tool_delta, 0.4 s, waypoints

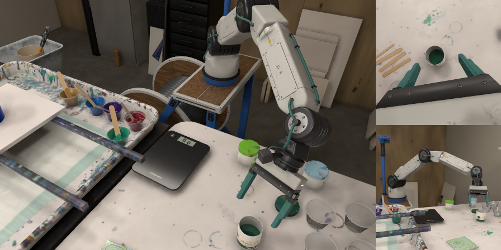R 172 619 443, -44 82 -37, -65 0 76, 95. Camera 715, 0 63 77, 100 -1 0

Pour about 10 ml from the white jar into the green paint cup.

R497488540
